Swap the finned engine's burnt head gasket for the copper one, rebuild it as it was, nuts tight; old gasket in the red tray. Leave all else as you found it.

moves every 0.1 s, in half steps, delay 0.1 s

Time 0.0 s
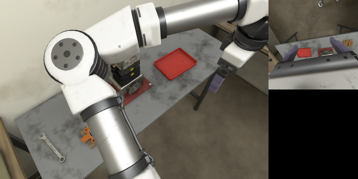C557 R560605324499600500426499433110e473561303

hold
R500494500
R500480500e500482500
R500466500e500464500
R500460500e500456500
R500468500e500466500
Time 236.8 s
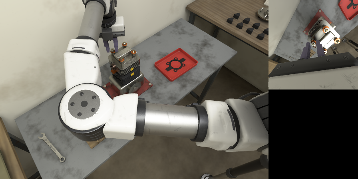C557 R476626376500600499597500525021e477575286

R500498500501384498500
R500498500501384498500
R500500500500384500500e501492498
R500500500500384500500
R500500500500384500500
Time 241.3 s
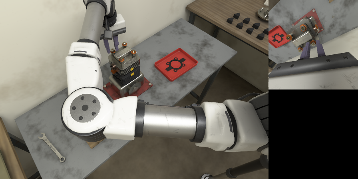C557 R476626376500600500407500463022e477580286

hold
hold
hold
R502502501500456500500
R500502503500410500500e500502500
R500500500500386500500
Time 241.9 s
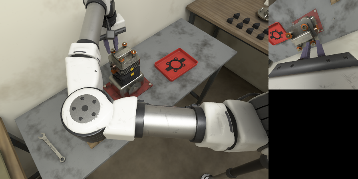C557 R476626376500600500422500438021e476580286

R500500500501384498500
R500500500501384498500
R500500500501384498500
R500500500498384499500
R500500500498384499500e500500503
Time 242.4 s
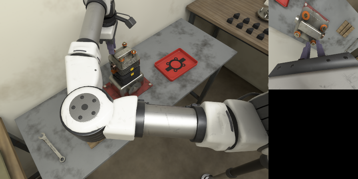C557 R476626376500600500501500400021e477579286

R500500500501386498500
R500500500501386498500
R498498499500384500500
R500498500500384500500
R500500500501384498500
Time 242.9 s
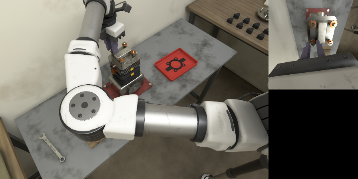C557 R475626376500600500585500447021e477578286

R500500500501384498500
R500500500500384500500
R500500500500386500500e500498500
R500500500501386498500
R500500500501384498500
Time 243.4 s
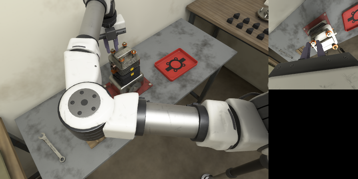C557 R476626376500600500590500543021e477575286

R500500500500384500500
R502500501500384500500
R502500501501384498500
R500500500501384498500
R498500499501384498500
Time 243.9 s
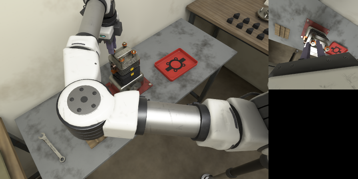C557 R476626376500600500511500599021e477573285

R500500500500386500500e502492501
R500500500498386499500
R502500501500392497479
R500500500501428498500
R500500500500470500500
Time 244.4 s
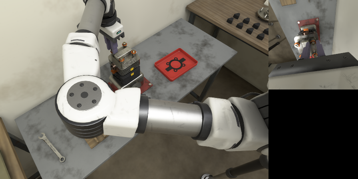C557 R476626376500600500423500563019e478570285

hold
hold
hold
R500500500500508500500
R500500500500546500500
R500500500500586500500
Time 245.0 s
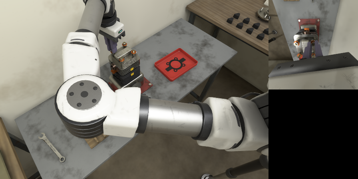C557 R476626376500600500422500563012e478570285

R500500500500610500500
R500500500502614501500
R500500500500616503500
R500500500500616503500
R500500500499616502500e497518503
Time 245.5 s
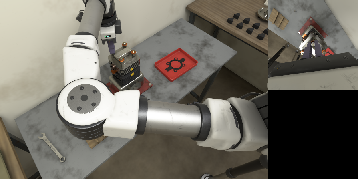C557 R476626376500600500509500600012e477572285

R500500500500614500500
R500500500500614500500
R501500498500616500500
R501500498499616502500
R501500498499616502500
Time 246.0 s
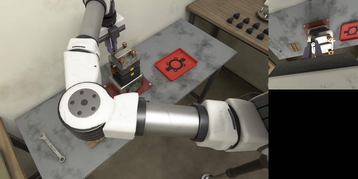C557 R476626376500600500584500555012e477575286

R501500498499616502500
R498500499499616502500
R498500499499616502500
R498500499499614502500
R498500499499614502500
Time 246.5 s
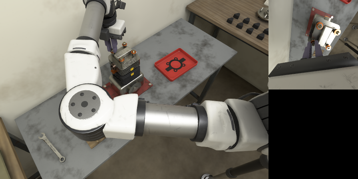C557 R476626376500600500586500449012e477577286

R498500499500616500500e499514502
R498500499502616501500
R498500499500616503500
R498500499500616503500
R498500499499616502500
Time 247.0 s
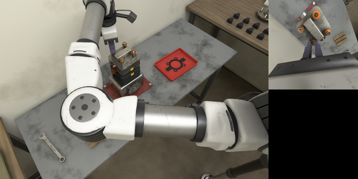C557 R476626376500600500513500401012e476579286

R498500499499614502500
R498500499499614502500
R500500500499616502500
R500500500499608502510e500510500
R500500500500570500509
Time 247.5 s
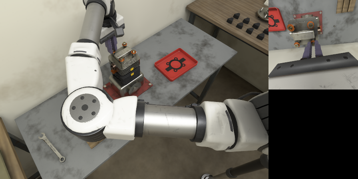C557 R476626376500600500417500444012e476580286

R500500500500530500500
hold
R500500500500494500500
R500500500500456500500
R500500500500418500500
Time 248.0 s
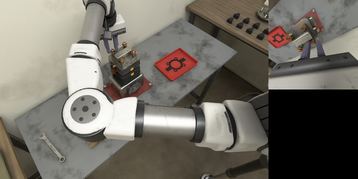C557 R476626376500600500408500460021e476581286

R500500500500396500500
R500500500500392500500
R500500500501390498500
R500500500501390498500
R500500500500390500500e500500500
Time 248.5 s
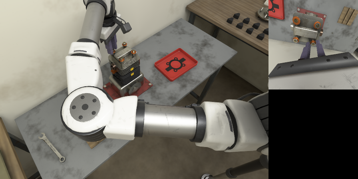C557 R476626376500600500466500406021e477579286

R500500500500392500500
R500500500501392498500
R498500499501390498500
R500500500500390500500
R500500500500390500500
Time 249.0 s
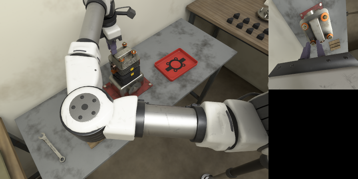C557 R476626376500600500557500418021e477578286

R502500501501392498500
R500500500501392498500
R500500500501390498500e500498500
R500500500500390500500
R500500500500390500500
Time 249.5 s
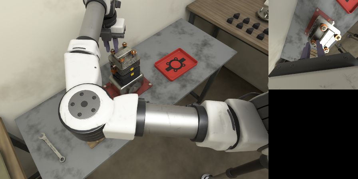C557 R476626376500600500600500509021e477576286

R500500500501392498500
R500500500501392498500
R500500500501392498500
R500498500500390500500
R500500500500398500479e501494498
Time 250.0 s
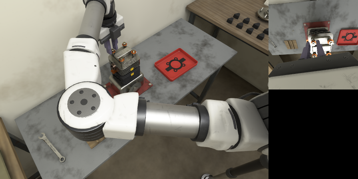C557 R476626376500600500551500586021e477574285

R500500500500434500500
R500500500501472498500
hold
hold
hold
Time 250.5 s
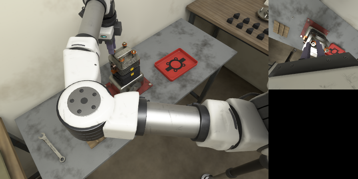C557 R476626376500600501514499599013e477573285

hold
hold
R500502500499544502500
R500502500499586502500
R500502500499610502500
R501502498499610502500
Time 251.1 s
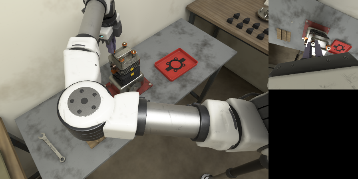C557 R476626376500600500549500587012e477574285

R501502498499612502500
R501502498499612502500
R501502498497612500500
R501502498497612500500
R500502500499612502500e498516499
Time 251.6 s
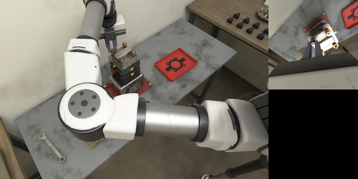C557 R476626376500600500600500508012e477576286

R498502499500610500500
R498502499500610500500
R498502499499610502500
R498502499499612502500
R498502499499612502500
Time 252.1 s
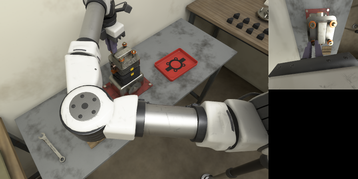C557 R476626376500600500571500429012e477578286

R498502499499612502500
R498502499499610502500
R498502499499610502500
R498502499499610502500
R498502499499612502500e500510500
